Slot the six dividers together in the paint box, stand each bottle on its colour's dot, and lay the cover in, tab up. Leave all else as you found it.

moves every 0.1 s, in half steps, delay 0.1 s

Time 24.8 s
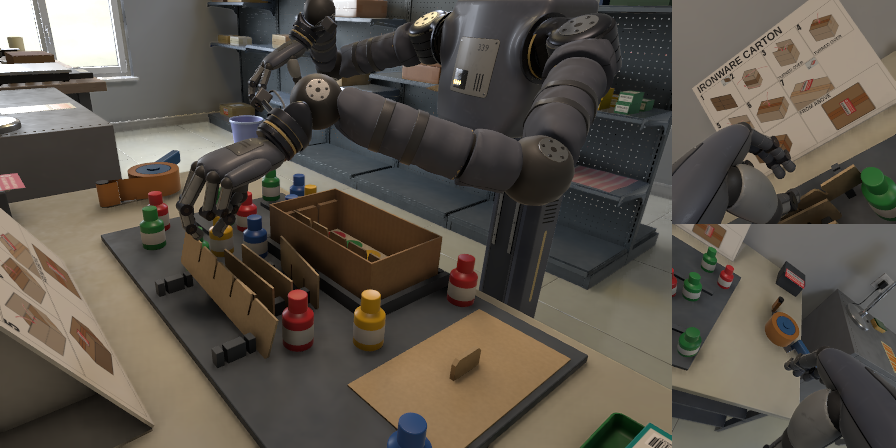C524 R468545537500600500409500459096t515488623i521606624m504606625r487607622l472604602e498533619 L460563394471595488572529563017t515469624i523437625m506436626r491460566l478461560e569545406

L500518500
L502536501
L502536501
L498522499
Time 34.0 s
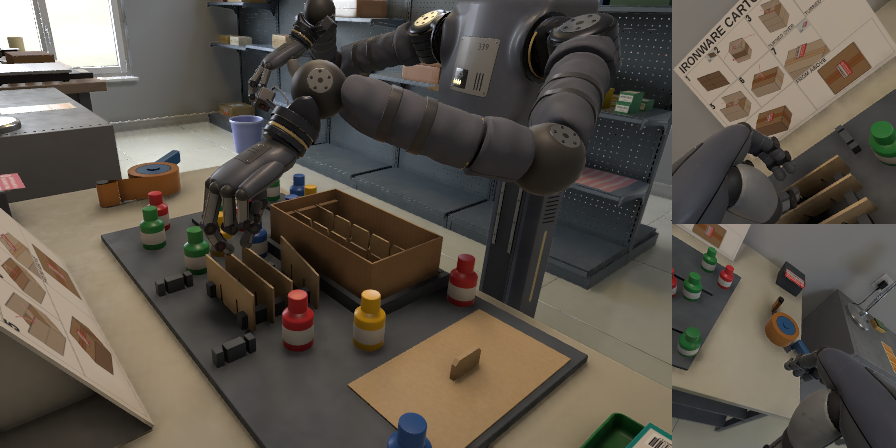C524 R468546537500600500409500459096t515488623i521606624m504606625r487607622l472604602e498533619 L467568388493600494578510562013t515467624i524439625m506439625r490460566l478461559e569540404

L494532494
hold
hold
hold
L500510500t500496500i500504500m500505500
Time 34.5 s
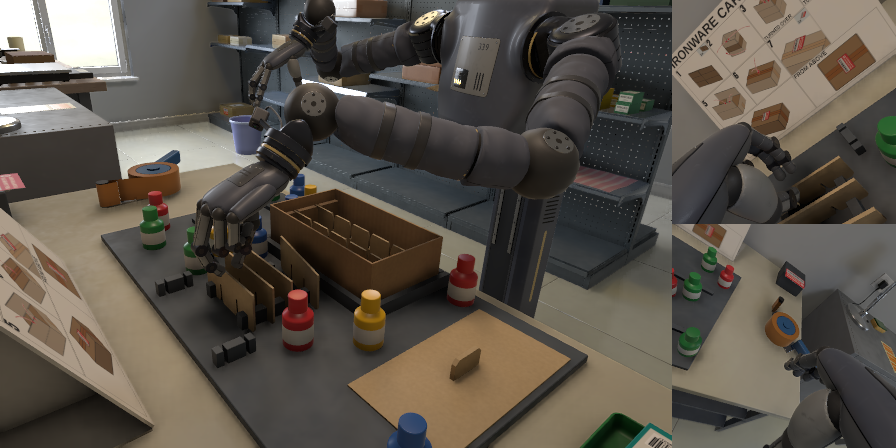C524 R468546537500600500409500459096t515488623i521606624m504606625r487607622l472604602e498533619 L467572388491599493578511562013t515467624i524439625m506439625r490460566l478461559e570542405

L500520500
L500524500t500496500i500504500m500505500
L500520500t500497500i500504500m500505500
L500512500t500497500i500504500m500505500
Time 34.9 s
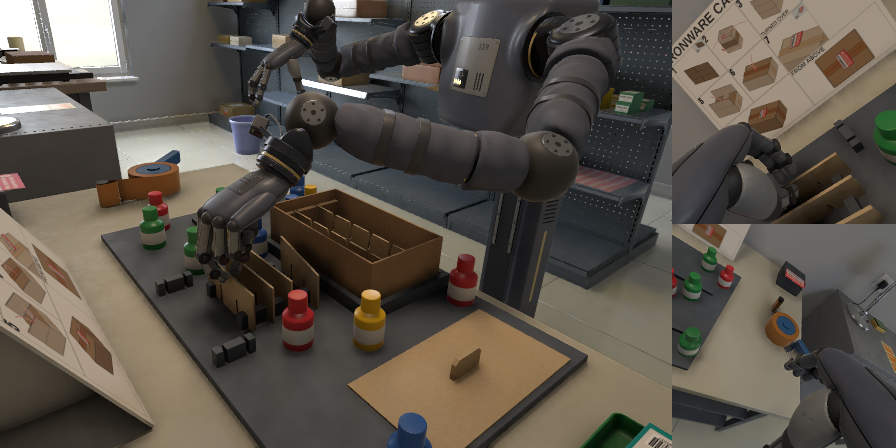C524 R468546537500600500409500459096t515488623i521606624m504606625r487607622l472604602e498533619 L467576387491599493578511562003t515463624i524444625m506445626r490460566l478461559e570543405

Lt500497500i500505500
Lt500501500i500502500m500501499
Lt500498499i500500499m500502498r500500499l501500499
Lt500497499r500500498l501500498
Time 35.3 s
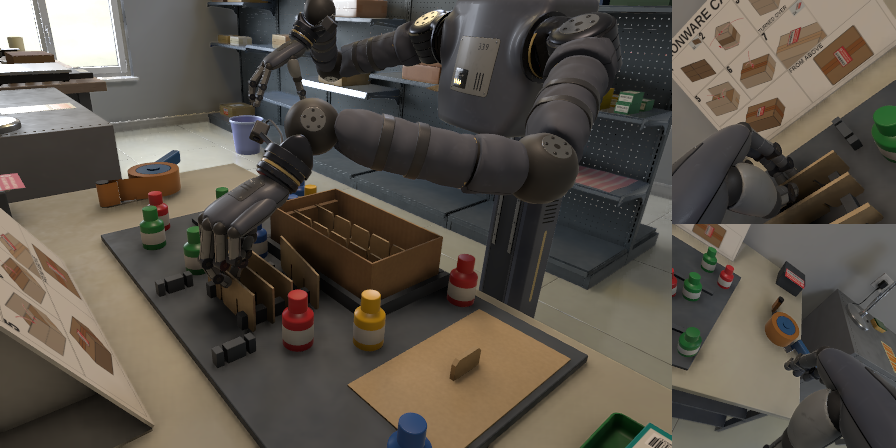C524 R468545537500600500409500459096t515488623i521606624m504606625r487607622l472604602e498533619 L467577387491599493578511562001t515463624i524447625m506447625r490460566l479461559e570544405

L500496500t500495499m500503500r500500497
L500480500i500501500l500500498
L500458500
L504428501500502500500
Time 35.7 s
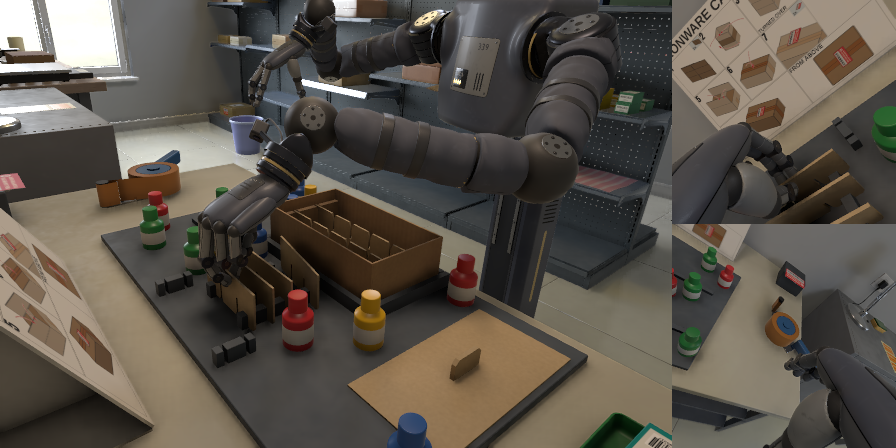C524 R468546537500600500409500459096t515488623i521606624m504606625r487607622l472604602e498533619 L466574387491599493578511562000t515462624i524446625m507447626r490460563l479460557e570542405

L512410503500508500500
L528412509500520500500e523464472
L543430514500530500500
L553456518500536500500
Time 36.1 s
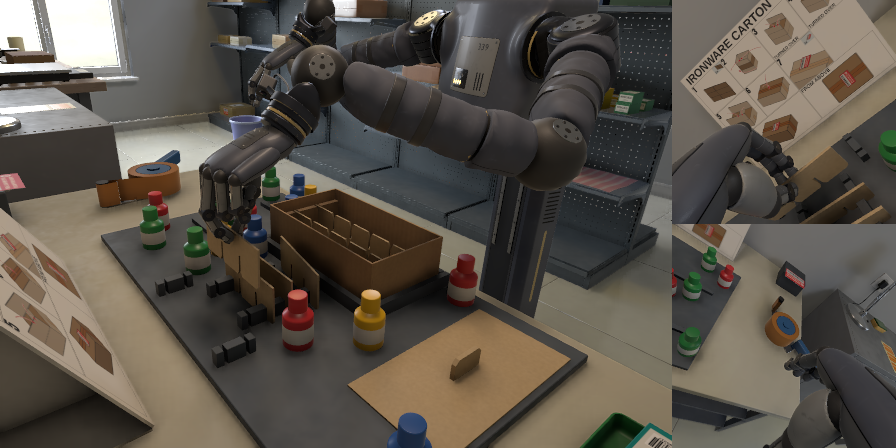C524 R468546537500600500409500459096t515488623i521606624m504606625r487607622l472604602e498533619 L470557389490599494583511554000t515462624i524446625m507448626r490460563l479460556e574536400

L553476518501538498500
L552490520501538498500
L550496519500538500500
L553498518502538501500
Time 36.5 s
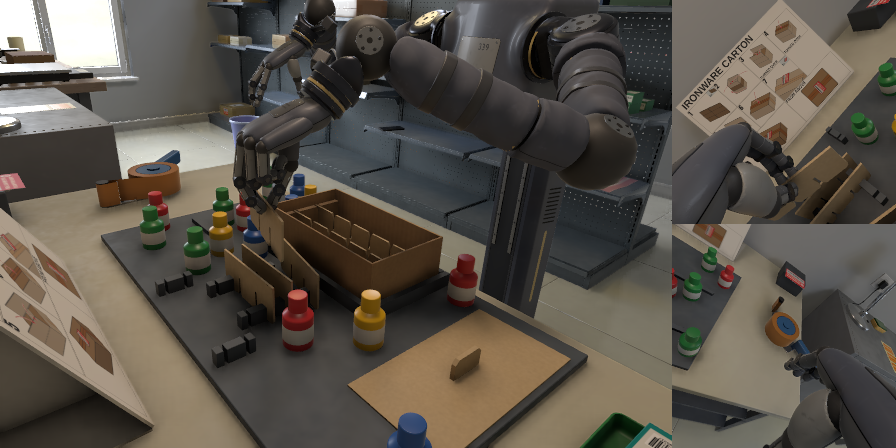C524 R468546537500600500409500459096t515488623i521606624m504606625r487607622l472604602e498533619 L481552393489599496595511529000t515462624i524446625m507448626r490460563l479460556e586535395

L553500518503538499500
L551500517501538498500
L550500519500538500500
L550500519500536500500
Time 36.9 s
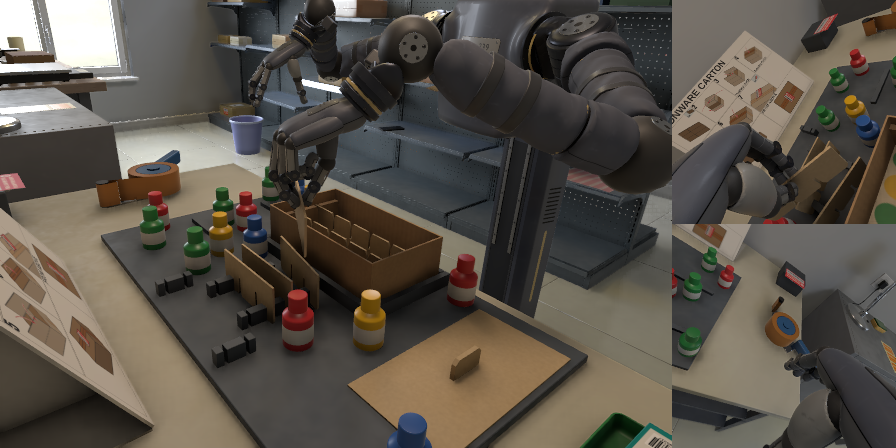C524 R468545537500600500409500459096t515488623i521606624m504606625r487607622l472604602e498533619 L492552397489599499599511502000t515462624i524446625m507448626r490460563l479460556e598534392

L552500520501536498500
L550500519501538498500
L551500517500538500500
L551502517500538500500
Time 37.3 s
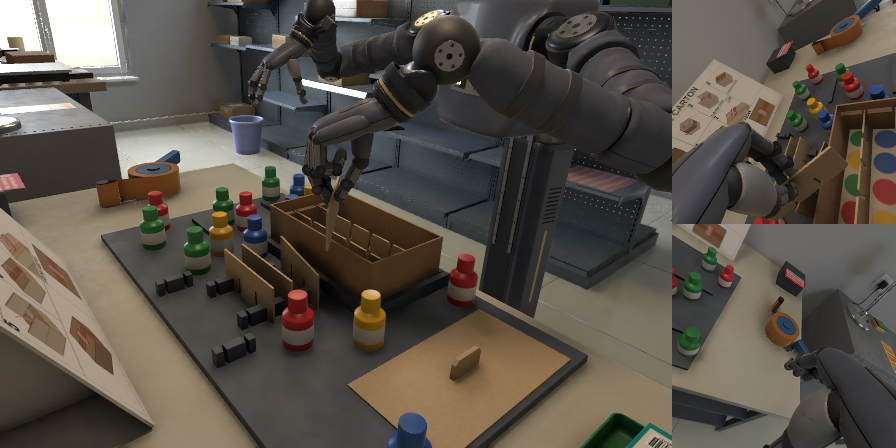C524 R468545537500600500409500459096t515488623i521606624m504606625r487607622l472604602e498533619 L503552401489599502596511475000t515462624i524446625m507448626r490460563l479460556e607533391

L551500517501538498500
L550500519501536498500
L548502518501534498500
L536508514501528498500t501497499i499502499r500499499
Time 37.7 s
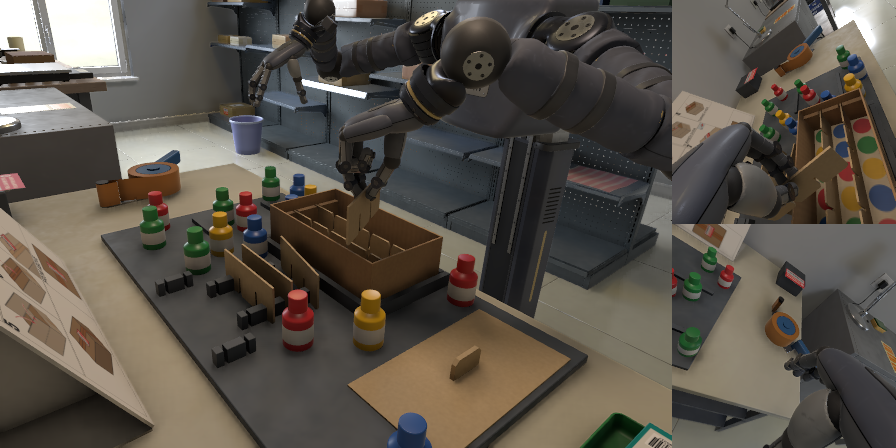C524 R468545537500600500409500459096t515488623i521606624m504606625r487607622l472604602e498533619 L514552405490599505586511450000t515462624i524446625m507448626r490460563l479460556e614531391

L523514508500518500500
L512512503500508500500
hold
hold
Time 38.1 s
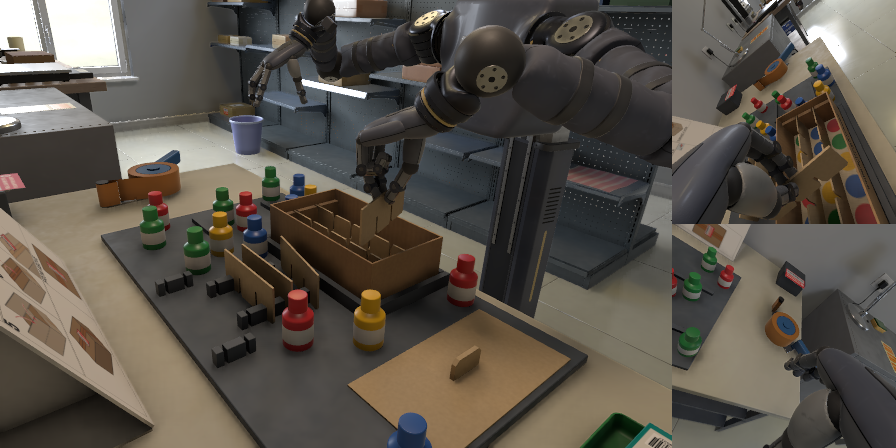C524 R468545537500600500409500459096t515488623i521606624m504606625r487607622l472604602e498533619 L519554407491599506579511440000t516462624i524447625m507448626r490459562l479460556e616531391

L499500502501500498500
hold
hold
L499502502493510503500
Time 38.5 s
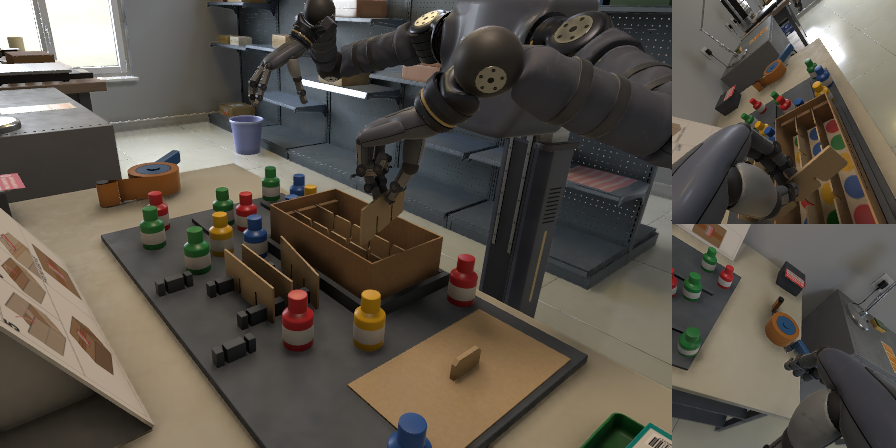C524 R468546537500600500409500459096t515488623i521606624m504606625r487607622l472604602e498533619 L518554407492599507579511440000t516462624i523447625m507448626r490459562l479460556e615531391

L499506504488518504500
L499518504492514502500
L499528502497508501500
L500526500500518500500e493504500
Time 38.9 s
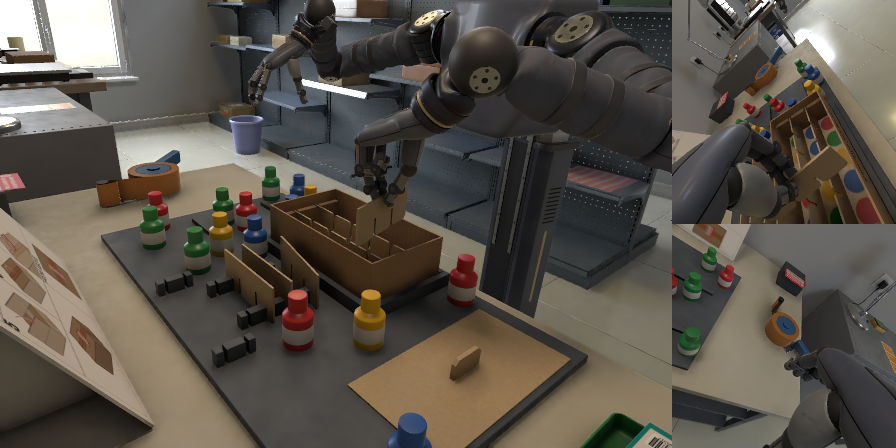C524 R468546537500600500409500459096t515488623i521606624m504606625r487607622l472604602e498533619 L518557407490600502573508433000t516463624i523447625m507448626r490459562l479460556e614533391

L500518500500530500500e478506500
L500520500500532500500e472516503
L500524500500528500500
L500516500500518500500
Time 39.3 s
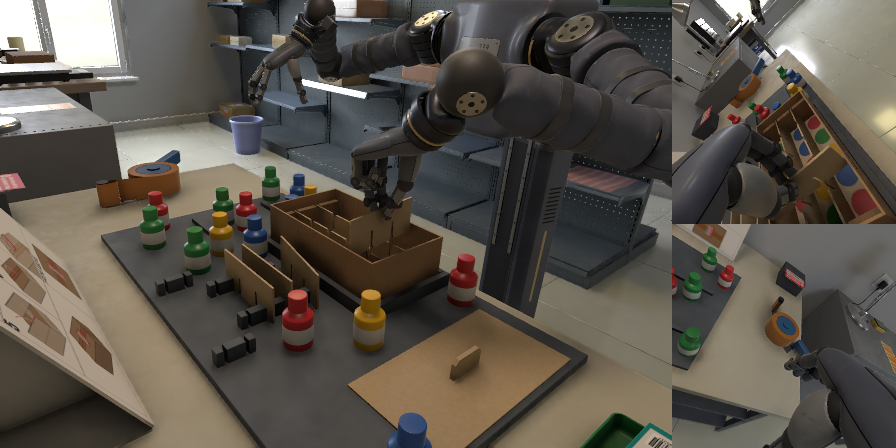C524 R468546537500600500409500459096t515488623i521606624m504606625r487607622l472604602e498533619 L518562407491599504557509418000t516463624i523447625m507448626r490459562l479460556e609535392

hold
L502500501
hold
L500502500t500494498m499503498
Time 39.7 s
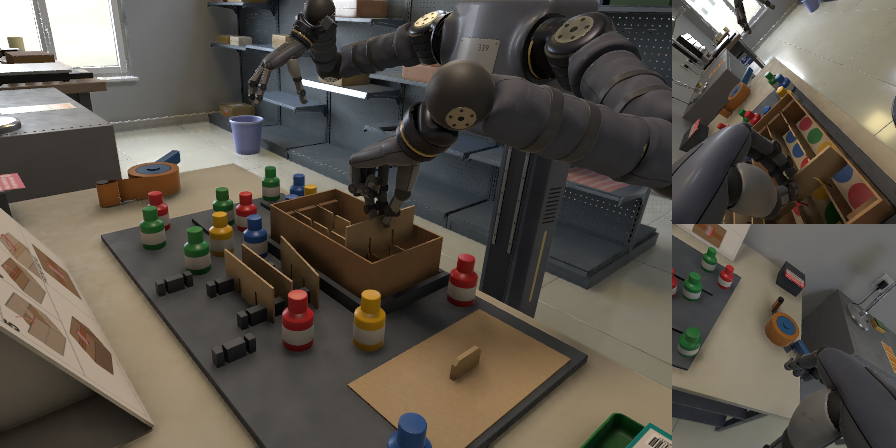C524 R468545537500600500409500459096t515488623i521606624m504606625r487607622l472604602e498533619 L518563408491599505554509417000t516463624i523447625m507448626r490459562l479460556e609536392

L501510498t500489497i499504499m499505497l500500499
L501520498t501484494i499507498m499508495r500499498l500499498
L501532498t501483494i498508498r500500497l501499498
L501542498i498508497r500500497l501499498
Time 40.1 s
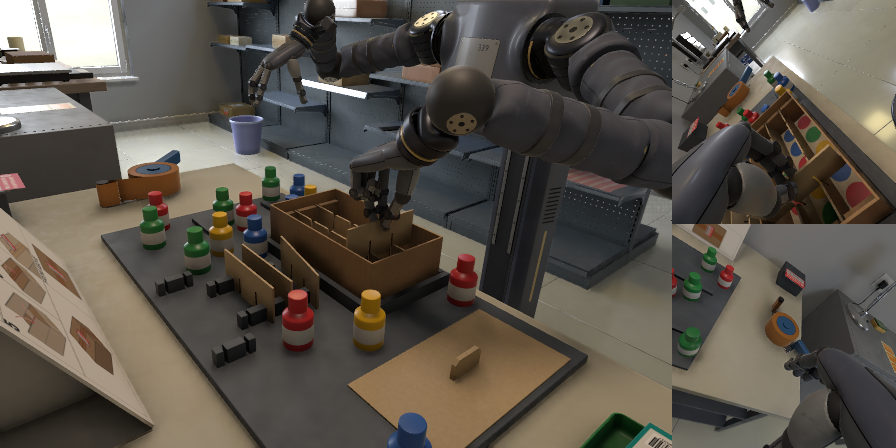C524 R468545537500600500409500459096t515488623i521606624m504606625r487607622l472604602e498533619 L519566407491599505555509417000t515461624i524447625m506449625r490459561l478460555e609537392

L500548500r500499497l500499498
L500548500l500500498
L500538500r500499498l500499498
L500526500
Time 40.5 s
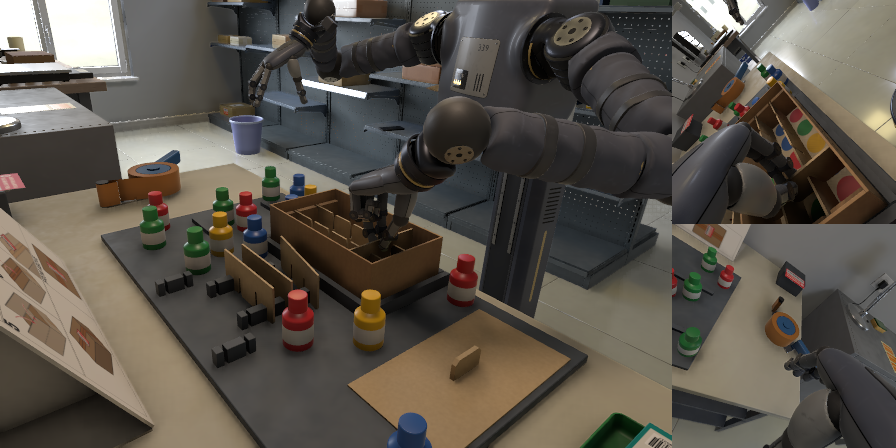C524 R468546537500600500409500459096t515488623i521606624m504606625r487607622l472604602e498533619 L519575407491599505554509417000t515461624i523447625m506449625r490458557l479459552e610539393

L500514500
hold
hold
hold
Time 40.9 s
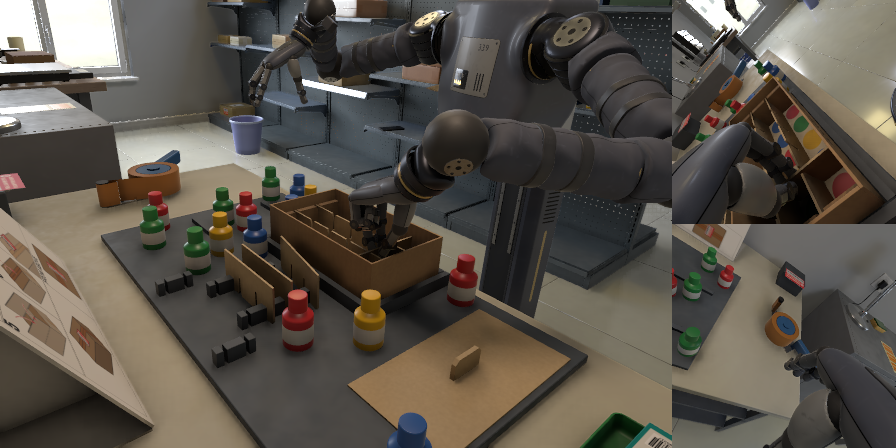C524 R469545537500600500409500459096t515488623i521606624m504606625r487607622l472604602e498533619 L518576407490599504555509417000t515461624i523448625m506449625r490458557l478458551e610540393

hold
L501502498t501488496i499505498m500506497
L501498498t500496499i500502499m500502499
L501496498t500501500i500499500m500499500
L500492500t500502500i500498500m500498500
L497474501500496500500t500503500i500497500m500497500
